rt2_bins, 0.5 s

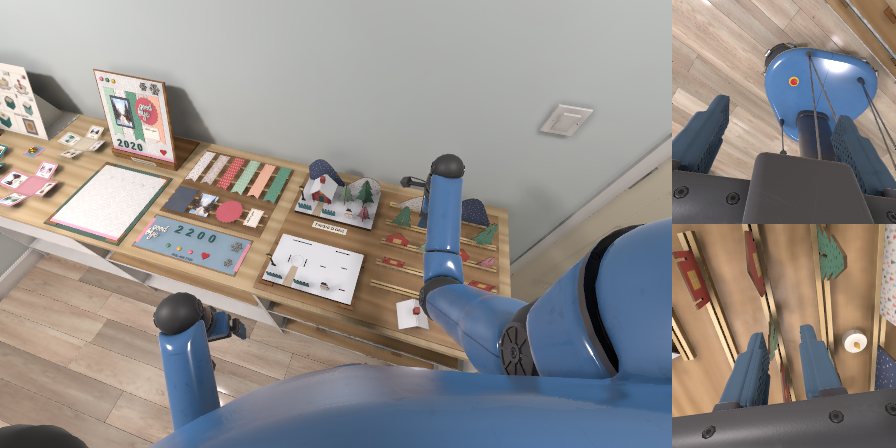R 516 -392 163, -1 1 -100, 87 -49 -1, 30. L 299 232 156, 0 -1 -100, 0 -100 1, 94. Base. Camera 98 -15 898, 53 -12 -84, -22 -98 0

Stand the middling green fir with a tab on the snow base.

0 131 46 118 128 128 128 175 128 128 128 128 128 128 0 128 128 128
